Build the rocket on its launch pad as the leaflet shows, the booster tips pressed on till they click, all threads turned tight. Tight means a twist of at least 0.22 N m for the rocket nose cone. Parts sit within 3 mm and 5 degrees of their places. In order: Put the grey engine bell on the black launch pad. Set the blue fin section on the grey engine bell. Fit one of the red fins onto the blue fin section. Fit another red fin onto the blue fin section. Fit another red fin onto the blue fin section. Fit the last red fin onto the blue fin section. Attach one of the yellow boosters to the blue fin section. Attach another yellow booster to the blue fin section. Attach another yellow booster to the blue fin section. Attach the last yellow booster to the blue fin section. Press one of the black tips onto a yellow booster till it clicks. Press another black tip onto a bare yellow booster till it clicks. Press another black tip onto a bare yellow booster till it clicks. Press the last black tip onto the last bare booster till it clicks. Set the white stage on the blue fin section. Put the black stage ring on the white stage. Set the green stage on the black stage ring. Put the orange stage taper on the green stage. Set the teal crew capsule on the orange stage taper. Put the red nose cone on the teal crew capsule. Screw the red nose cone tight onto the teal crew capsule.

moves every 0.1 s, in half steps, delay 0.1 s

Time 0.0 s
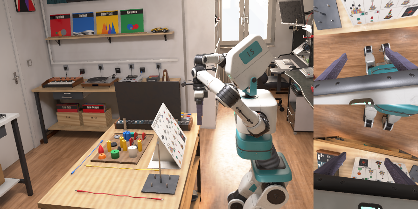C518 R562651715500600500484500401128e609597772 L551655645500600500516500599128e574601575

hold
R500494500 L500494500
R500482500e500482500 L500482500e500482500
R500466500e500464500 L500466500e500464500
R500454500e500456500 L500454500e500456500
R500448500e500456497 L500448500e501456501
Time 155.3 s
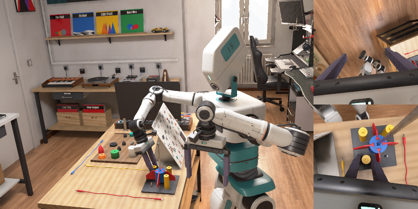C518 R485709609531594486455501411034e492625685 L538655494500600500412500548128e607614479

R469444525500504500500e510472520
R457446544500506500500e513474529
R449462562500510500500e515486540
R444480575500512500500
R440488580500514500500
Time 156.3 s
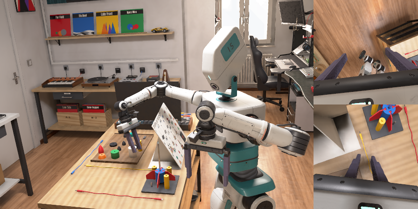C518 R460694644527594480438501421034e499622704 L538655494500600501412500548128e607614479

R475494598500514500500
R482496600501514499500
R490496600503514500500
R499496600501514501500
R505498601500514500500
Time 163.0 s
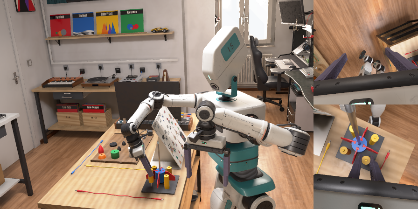C518 R481703590534594502505500400024e491625655 L538655494500600500412500548128e607613479

R500524500
R500532503501500501500
R500528503
R500520503
hold
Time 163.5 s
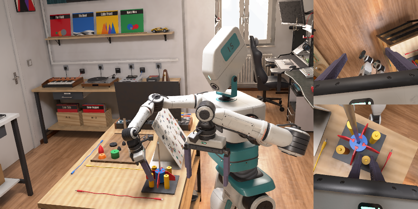C518 R482709589533594502505500400024e491629655 L538655494500600500412500548128e607614479

hold
R500502503503500500510
hold
hold
hold
R500502500500500500500
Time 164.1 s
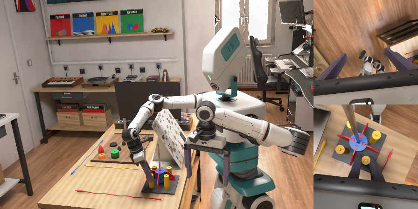C518 R482710590533594502505501400034e491629654 L538655494500600500412500548128e607614479

hold
R497498500
R476492500
R450486502
R439480522500504500500
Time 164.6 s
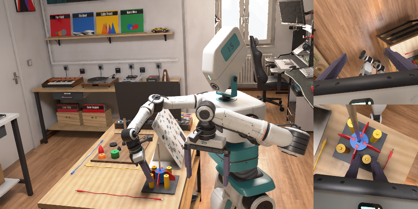C518 R479709590533594502505500400034e491630653 L538655494500600500412500548128e607614479

R444474548500510500500
R458472576500514500500
R472472592500516500500
R481472598500518500500
R482472600500518500500e504472591
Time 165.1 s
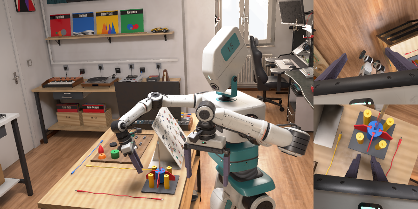C518 R467703605534594499496500400034e489627664 L538655494500600501412500548128e607614479

R482472600501518499500
R482474600501518499500
R482478600501518499500
R482482602501518499500
R482488602501518499500
